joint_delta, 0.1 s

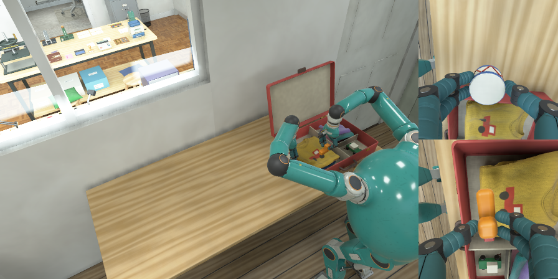R joints 126 45 -70 114 -72 93 -81, 378 -2 189, 1 1 -100, 100 -2 1, 21, tips 0 -20 145, 12 17 147, -12 19 146. L joints 143 85 -102 118 -65 85 58, 431 238 201, 0 0 -100, 100 0 0, 40, tips 0 29 145, 12 -27 146, -12 -29 147. Torso joints 396. Base. Camera -338 1056 1334, 67 -32 -67, -51 -86 -9

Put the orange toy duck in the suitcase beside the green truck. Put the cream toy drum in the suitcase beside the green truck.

R500500500499500500499485t500512496i500489496m500491497 L500500500499500500500485t500487496i500511497m500511497 B501465501
